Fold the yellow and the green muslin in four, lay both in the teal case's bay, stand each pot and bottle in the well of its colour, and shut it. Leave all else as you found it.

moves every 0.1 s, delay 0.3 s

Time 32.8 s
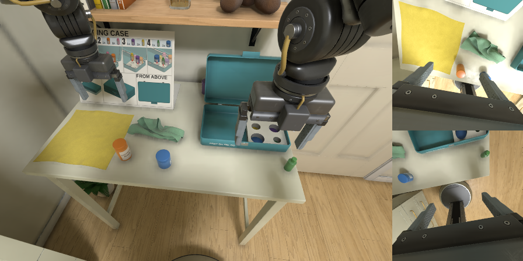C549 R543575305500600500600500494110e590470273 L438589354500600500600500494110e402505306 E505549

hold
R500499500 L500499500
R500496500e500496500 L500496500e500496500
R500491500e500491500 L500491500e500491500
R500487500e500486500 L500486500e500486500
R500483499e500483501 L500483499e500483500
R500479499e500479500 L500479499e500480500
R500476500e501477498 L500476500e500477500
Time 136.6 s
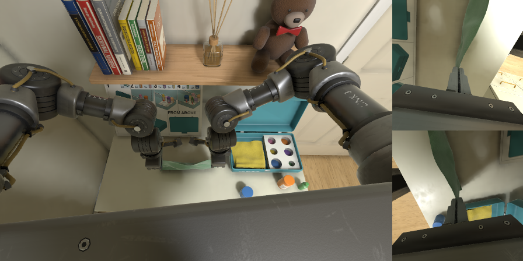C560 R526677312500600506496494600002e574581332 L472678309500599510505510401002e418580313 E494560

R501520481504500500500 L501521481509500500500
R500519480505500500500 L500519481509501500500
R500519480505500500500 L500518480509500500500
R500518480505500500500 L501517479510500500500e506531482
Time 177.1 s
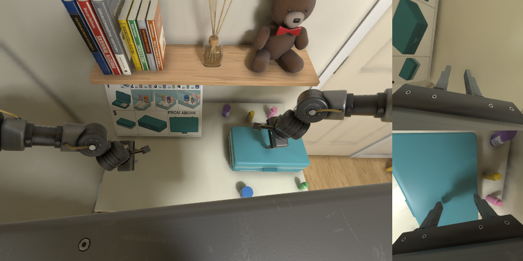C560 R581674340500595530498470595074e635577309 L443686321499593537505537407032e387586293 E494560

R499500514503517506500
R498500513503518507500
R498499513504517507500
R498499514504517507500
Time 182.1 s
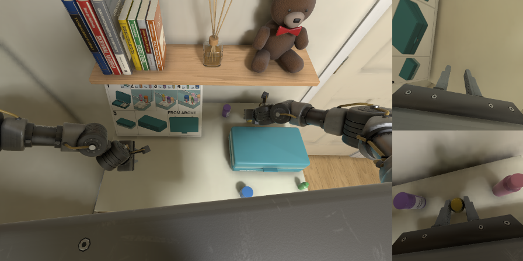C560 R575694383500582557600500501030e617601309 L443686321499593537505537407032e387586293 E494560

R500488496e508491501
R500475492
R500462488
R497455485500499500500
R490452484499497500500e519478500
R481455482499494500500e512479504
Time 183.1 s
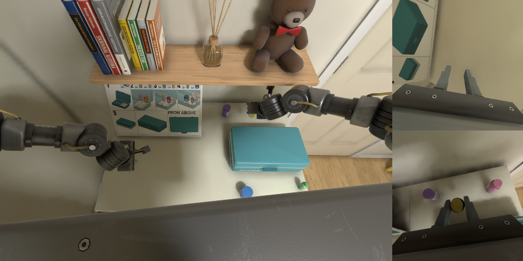C560 R569669374496582557600500507030e628588309 L443686321499593537504537407032e386586293 E494560

R454500467500486500500e484509507
R455501468500487500500e482509508
R455506468500487501500e481513505
R457513469501487501500e482517501
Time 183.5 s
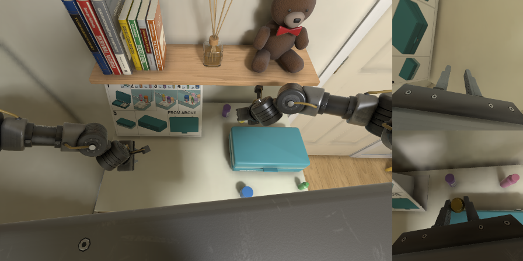C560 R551665360486583554597500526030e623591311 L443686321499593537505537407032e387586293 E494560

R465526475501489500500
R474538481501492500500
R483544487501495501500
R489543491501496501500e488518492
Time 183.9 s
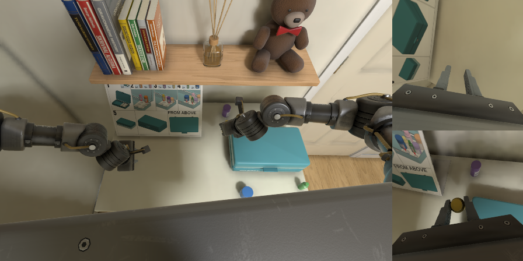C560 R534669347476582551590500543030e616598312 L443686321500593537504537407032e387586293 E494560

R493535495
R496524497500498500500
R498512498500499500500
hold
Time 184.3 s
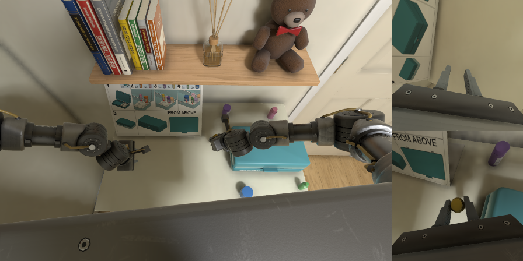C560 R526687341472582550587500550030e610606308 L443685321499593537505537407032e386586293 E494560

R501500500
hold
hold
hold
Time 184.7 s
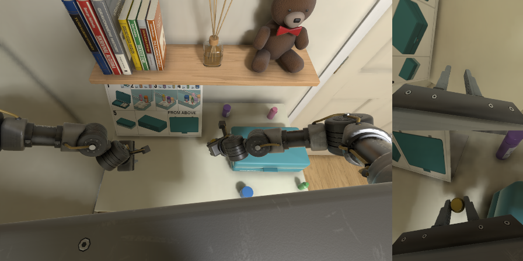C560 R525691341471582549586500551030e609608308 L443686321499593537505537407032e387586293 E494560

R500501500
R500503500
R500505500
R500506500
R500506499
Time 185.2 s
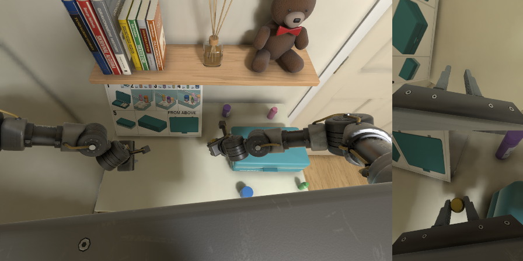C560 R526692341471582549586500551030e609608308 L443686321499593537505537407032e387586293 E494560

R500506499
R500504500
R500500500
hold
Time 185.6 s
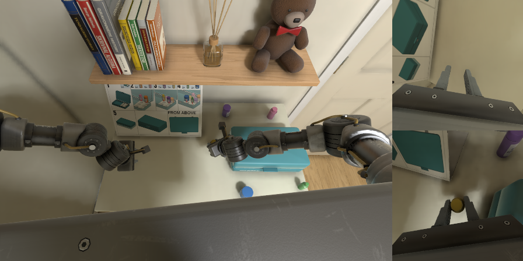C560 R526694341471582550586500551030e608609307 L443686321499593537505537407032e387586293 E494560

hold
hold
hold
hold
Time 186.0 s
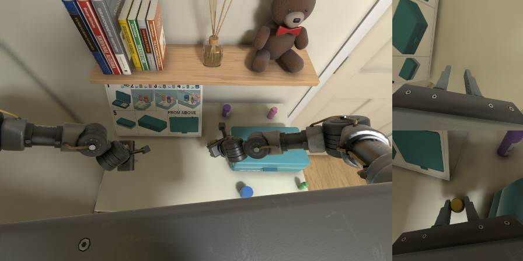C560 R526694341471582549586500551030e608609307 L443686321499593537505537407032e387586293 E494560

R500500500500500500522
hold
hold
hold
hold
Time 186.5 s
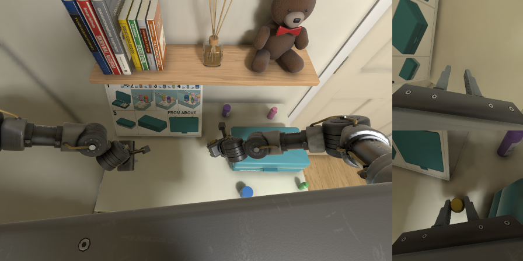C560 R526694341471582549586500551038e608609307 L443686321499593537505537407032e387586293 E494560

hold
R500487499
R500473500
R502464501504502502500
R502463501508505503500e513490501
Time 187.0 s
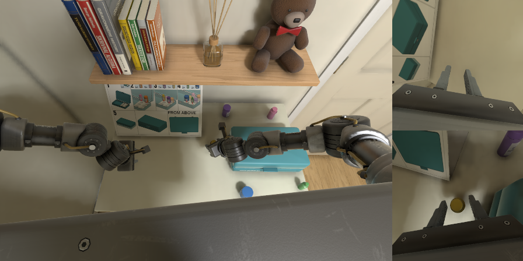C560 R526694341471582549586500551052e609609307 L443686321499593537505537407032e387586293 E494560

R503471500510506505500
R503479501512507506500
R506486504512509506500
R509487510511512506500
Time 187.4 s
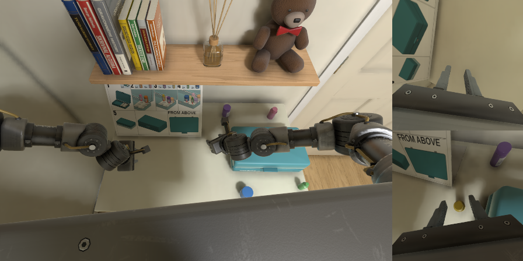C560 R526679341471577557588499547052e613605308 L443686321499593537505537407032e387586293 E494560

R511490517508516505500e483510502
R512495524505518503500e483508503
R512499528502519503500e485507502
R512500529501520503500
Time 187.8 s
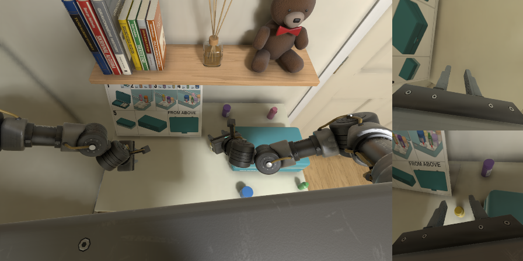C560 R528674343472566570593501536052e612607307 L443686321499593537505537407032e387586293 E494560

R512500529502519503500
R512499530503519503500
R512500529503519503500
R512502530502519503500
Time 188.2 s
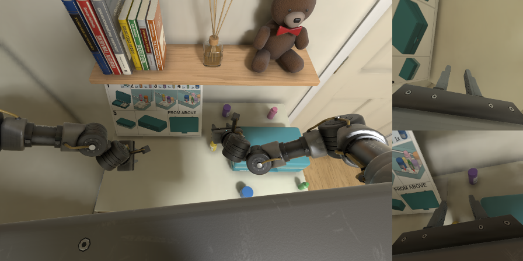C560 R533672354489562577599505510052e606610307 L443685321499593537505537407032e387586293 E494560

R510506531500518501500
R508513531496517500500
R508518530492516499500
R508520527489515498500
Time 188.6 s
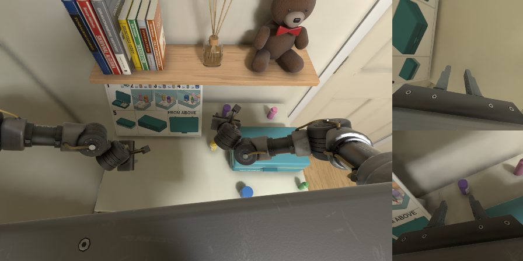C560 R538673368511560580597510479052e597616306 L443685321499593537505537407032e387586293 E494560

R506518522490512498500
R503514516493508498500
R502508509496505499500
R501502504
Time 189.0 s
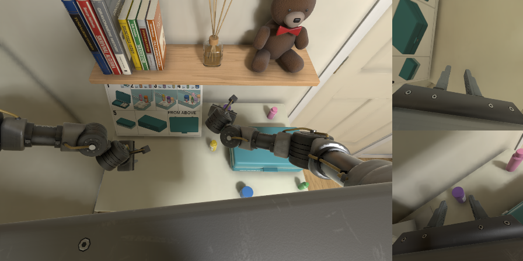C560 R541679379528567569591505459052e586622302 L443685321499593537505537407032e387586293 E494560

hold
hold
hold
R500507503500500500507
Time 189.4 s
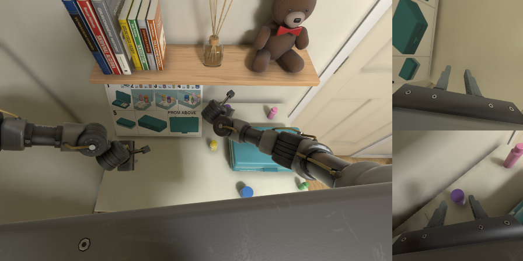C560 R542683384535571562587500451052e578623302 L443686321500593537505537407032e387586293 E494560

R501513506
R504516510
R507516513
R508515513
